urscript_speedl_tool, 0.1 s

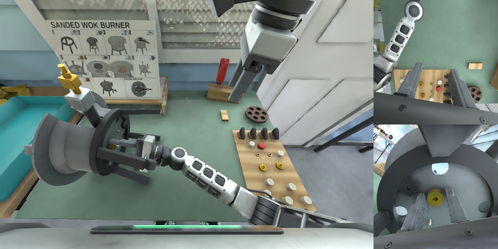R -232 360 186, -98 -19 9, 21 -80 57, 32. L 108 172 236, -14 99 3, 22 0 98, 44. Base. Head 0 52. Camera 497, 0 79 62, 100 0 0

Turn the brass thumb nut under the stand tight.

speedl(in_tool([0.000, 0.000, 0.000, -0.01, -0.01, 1.63]), a=5) # right
rq_move(249) # right
speedl(in_tool([0.000, 0.000, 0.000, 0.00, 0.00, 0.00]), a=5) # left
rq_move(153) # left
set_base([0.000, 0.000, 0.00])
set_head([0.00, 0.00])
